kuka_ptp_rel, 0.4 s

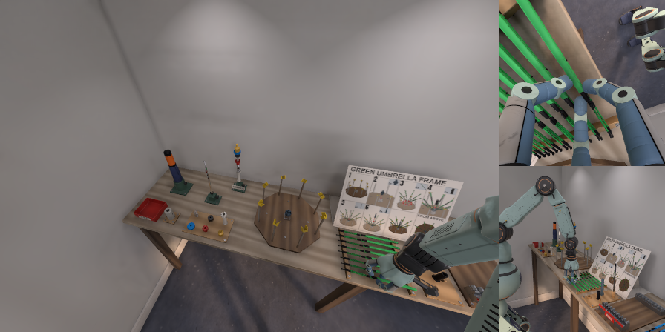R joints 27 34 121 12 18 -157, 345 -191 18, 1 0 -100, -49 87 -1, 18, tips 0 -21 147, 8 5 147, -19 9 147. Torso joints 271. Base. Camera 54 230 740, 72 18 -67, 24 -97 0

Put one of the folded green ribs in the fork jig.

PTP_REL {A1 0.03, A2 -0.30, A3 0.06, A4 -0.12, A5 0.23, A6 0.11}
GRIP(3.6)
SET_index({index_x -1.1, index_y 0.4, index_z -1.2})
SET_middle({middle_x 0.2, middle_y 0.2, middle_z -0.9})
